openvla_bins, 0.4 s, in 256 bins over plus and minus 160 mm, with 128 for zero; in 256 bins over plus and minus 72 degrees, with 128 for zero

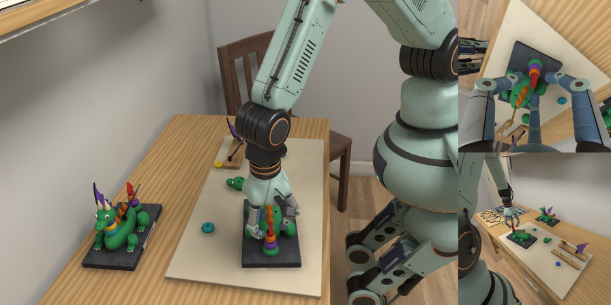R 84 152 809, 10 80 59, -99 0 17, 41, tips 0 -29 146, 24 14 146, -24 14 146. Base. Camera 684, -8 -84 -54

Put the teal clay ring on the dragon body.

124 110 118 128 129 128 75 128 128 128 128 128 128 128 128 128 128 128 128
